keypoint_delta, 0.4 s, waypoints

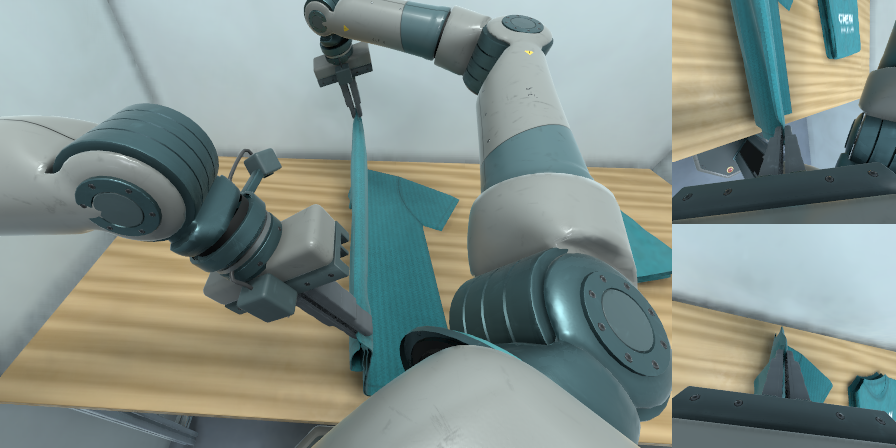R 56 315 748, 29 90 31, 96 -29 -4, 5. L 27 315 144, 57 82 -2, 82 -57 -3, 4. Base. Head -42 45. Camera 538, 0 71 70, 100 0 0

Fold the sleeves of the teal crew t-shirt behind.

R462546501507497502515492502 L467544501505496500498502500 B500500500 E501500
